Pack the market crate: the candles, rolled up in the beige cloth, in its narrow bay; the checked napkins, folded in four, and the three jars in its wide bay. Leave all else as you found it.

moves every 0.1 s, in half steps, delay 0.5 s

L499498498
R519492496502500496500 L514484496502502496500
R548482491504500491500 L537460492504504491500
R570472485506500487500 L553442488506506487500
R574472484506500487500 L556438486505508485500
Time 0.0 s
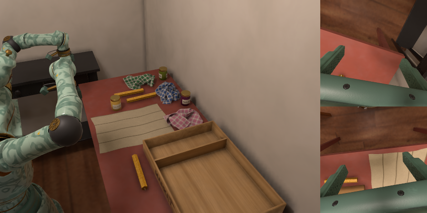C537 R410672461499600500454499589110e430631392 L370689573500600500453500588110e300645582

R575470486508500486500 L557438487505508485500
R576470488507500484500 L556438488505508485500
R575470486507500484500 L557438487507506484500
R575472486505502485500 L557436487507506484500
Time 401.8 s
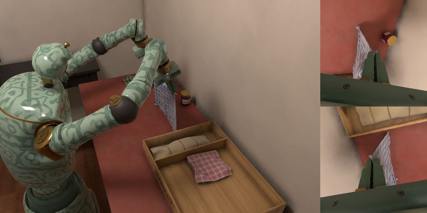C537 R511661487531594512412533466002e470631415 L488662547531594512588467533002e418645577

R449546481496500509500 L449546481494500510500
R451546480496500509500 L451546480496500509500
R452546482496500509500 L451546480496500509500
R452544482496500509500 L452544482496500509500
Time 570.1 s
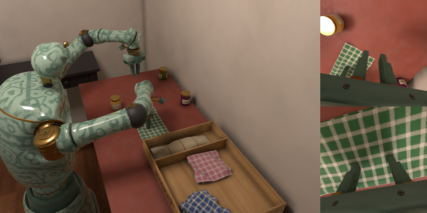C537 R480726511500600501536500407055e476656440 L465685567500600500576500565022e399642593

hold
R499506498499500498497
hold
R501506497498500501497
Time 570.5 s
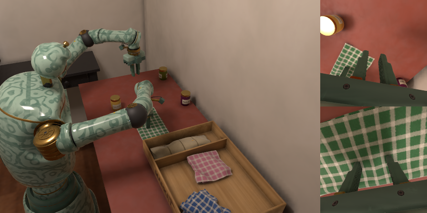C537 R480726511500600501536501407049e476656440 L465685567500600500576500565022e399642593

hold
R499506498497500499497
hold
R501506497499500498497
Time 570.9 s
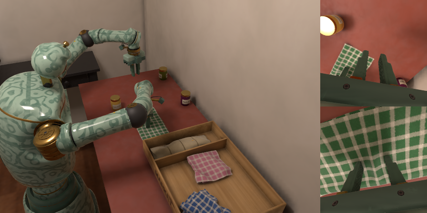C537 R480726512500600501536501407044e476656440 L465685567500600500576500565022e399642593

hold
R500506496498500501497
L500500500
R501506497499500498497
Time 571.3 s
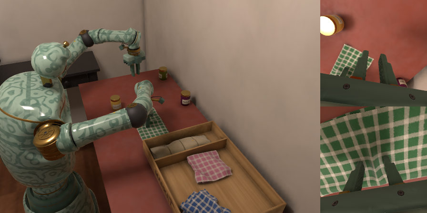C537 R480726512500600500536500407038e476656441 L465685567500600500576500565022e399642593

R501506497499500498500
R501506497497500499497
hold
R499506498499500498497
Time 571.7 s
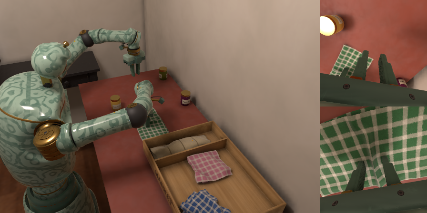C537 R480726512499600501536501407033e476656440 L465685567500600500576500565022e399642593

hold
R501506497500500500497
R501506497498500501500
R499506498498500501497
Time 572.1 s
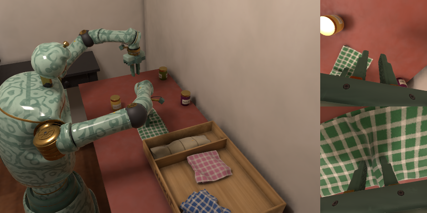C537 R480726512500600500536500407028e476656441 L465685567500600500576500565022e399642594

hold
R499506498499500498497
hold
R499506498500500500497
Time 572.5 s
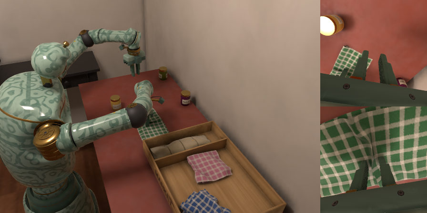C537 R480726511500600501536501407023e476656440 L465685567500600500576500565022e399642594

hold
R501506497498500501497
hold
R499506498499500498497
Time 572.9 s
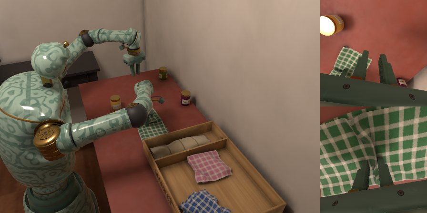C537 R480726512500600500535500406018e476656441 L465685567500600500576500565022e399642594

hold
R501506497500500500497
hold
R499506498498500501497
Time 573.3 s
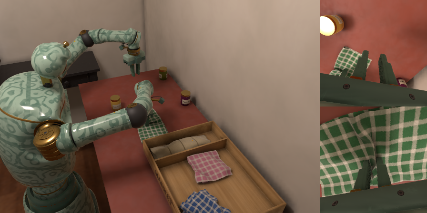C537 R480726512500600500535500406013e476656441 L465685567500600500576500565022e399642594

hold
R499506498
hold
hold
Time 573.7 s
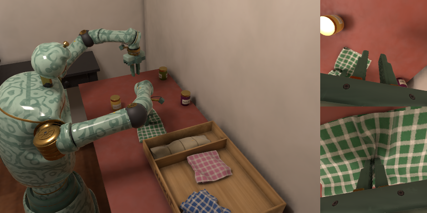C537 R480726512500600501535501406007e476656440 L465685567500600500576500565022e399642594

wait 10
R499506498500500500497
hold
hold
R499506498500500500504
hold
hold
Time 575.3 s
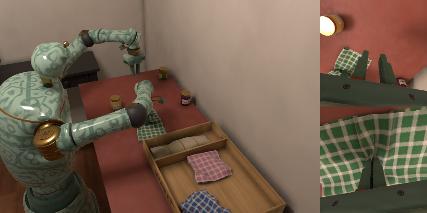C537 R480726511500600500535500406002e476656441 L465685567500600500576500565022e399642594

hold
R499496498
R499488498
R499480498
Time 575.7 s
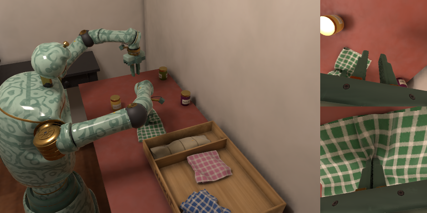C537 R480726511500600501535501406002e476656440 L465685567500600500576500565022e399642594

R497476499
R497476499
R500476500
R500476500
R500478500
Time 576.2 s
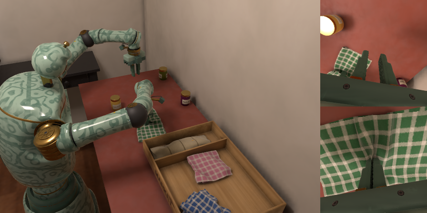C537 R480724511500600500535500407002e476654440 L465685568500600500576500565022e399642594

R499486498
hold
hold
hold
